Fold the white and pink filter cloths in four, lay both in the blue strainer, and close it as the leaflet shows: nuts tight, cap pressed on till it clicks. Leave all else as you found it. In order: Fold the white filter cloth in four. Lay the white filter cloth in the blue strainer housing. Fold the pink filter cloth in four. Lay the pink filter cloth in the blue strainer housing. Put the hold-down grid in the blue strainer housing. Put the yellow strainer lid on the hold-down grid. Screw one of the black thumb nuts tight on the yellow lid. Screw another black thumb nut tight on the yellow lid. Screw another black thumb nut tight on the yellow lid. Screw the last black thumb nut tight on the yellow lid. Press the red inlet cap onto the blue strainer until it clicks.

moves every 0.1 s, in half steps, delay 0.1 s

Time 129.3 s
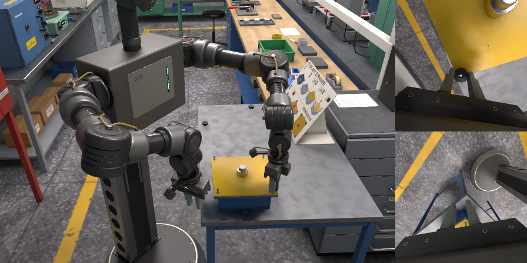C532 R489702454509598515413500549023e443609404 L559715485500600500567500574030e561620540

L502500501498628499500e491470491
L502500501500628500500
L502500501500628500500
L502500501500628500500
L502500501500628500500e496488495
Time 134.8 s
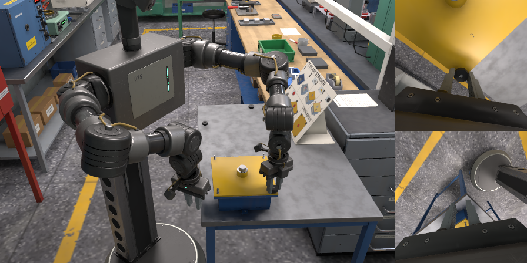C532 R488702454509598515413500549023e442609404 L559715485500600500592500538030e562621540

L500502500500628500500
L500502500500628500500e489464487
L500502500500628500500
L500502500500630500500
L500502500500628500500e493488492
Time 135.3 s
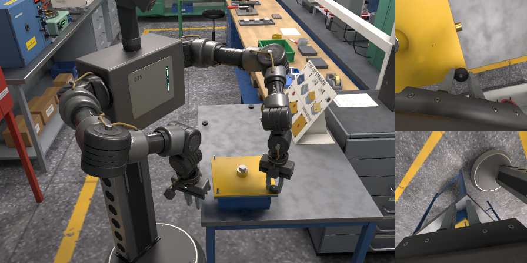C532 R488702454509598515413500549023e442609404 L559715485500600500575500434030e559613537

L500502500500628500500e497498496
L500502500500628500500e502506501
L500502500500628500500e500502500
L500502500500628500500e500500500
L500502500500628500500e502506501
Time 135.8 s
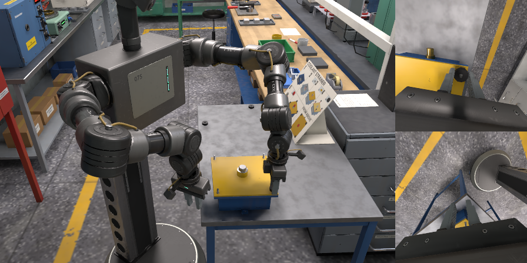C532 R489702454509598515413500549023e442609404 L559715485500600500473500404030e559612537

L500502500500628500500
L500502500500628500500e500500500
L500502500500628500500e500502500
L500502500500628500500e500504500
L500502500500630500500e497500496
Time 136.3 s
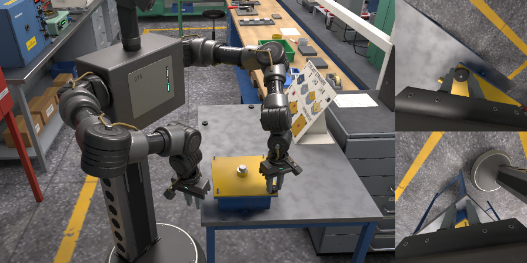C532 R488702454509598515413500549023e442609404 L559715485500600500402500482030e559612537

L500502500500628500500e500500500
L500502500500628500500e502506501
L500502500500628500500
L500502500500630500500e497500496
L500502500500628500500
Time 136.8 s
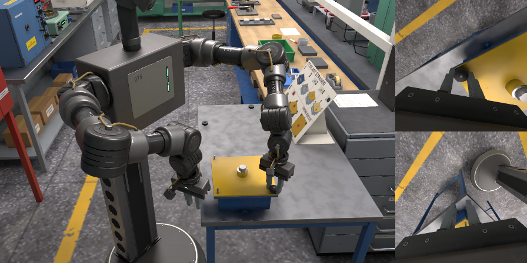C532 R488702454509598515413500549023e442609404 L559715485500600500442500581030e559611536

L500502500500620500500
L500502500500578500500
L500502500500532500500
hold
hold
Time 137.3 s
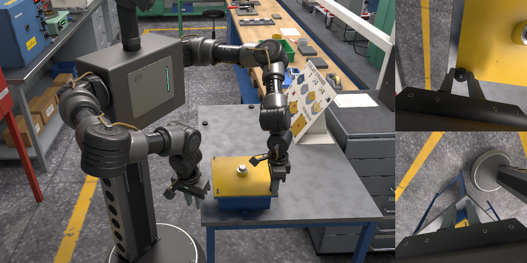C532 R488702454509598515413500549023e443609404 L559715485500600500507500600030e557609535

L500502500500450500510
L500502500500400500509
L502502501500370500500
L502500501500370500500
L500500500500372500500
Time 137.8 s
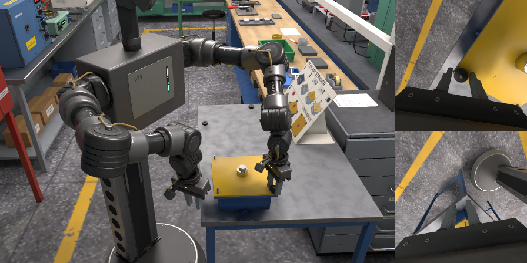C532 R489702454509598515413500549023e442609404 L559716485500600500444500583039e560615538

L500500500500372500500
L500500500501372498500
L499500502501372498500
L499500502500374500500e505518507
L500500500500372500500e501508503
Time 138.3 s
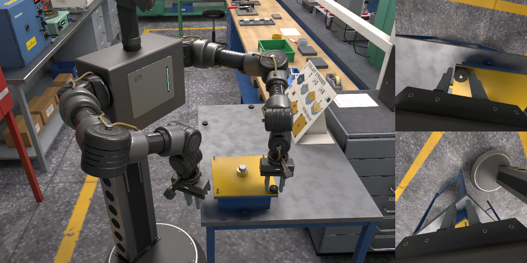C532 R488702454509598515413500549023e442609404 L559716485500600500401500486039e562622541

L500498500500370500500e500498500
L498500499500372500500
L500498500501372498500e501504498
L500502500500372500500e499494497
L500500500500372500500
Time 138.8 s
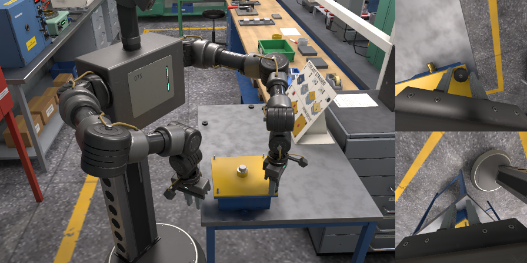C532 R488702454509598515413500549023e442610404 L559716485500600500471500404039e562623540

L500498500500372500500e501498498
L499502502500370500500e501504498
L500498500500372500500e501494498
L498500499500372500500e499496497
L497500501500372500500e501502498
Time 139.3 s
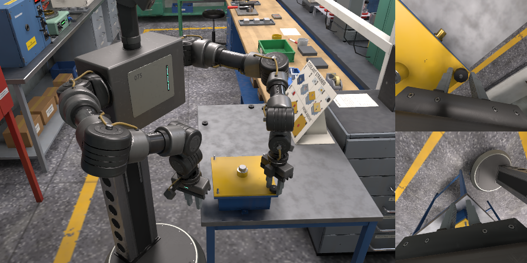C532 R489702454509598515413500549023e443610404 L560716485500600500574500432039e562622541

L500498500500372500500e501500498
L502500501500372500496e500500500
L499502502500372500500e500500500
L500500500500388500461
L500498500500472500500
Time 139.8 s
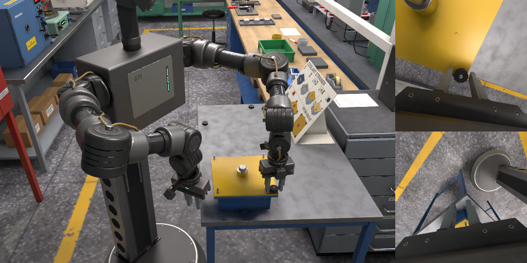C532 R489702454509598515413500549023e442610404 L559716485500600500593500536031e562623541

L501498498500562500490
L501498498500618500500e496470491
L501498498500628500500
L500498500500630500500
L500498500500630500500e489464487
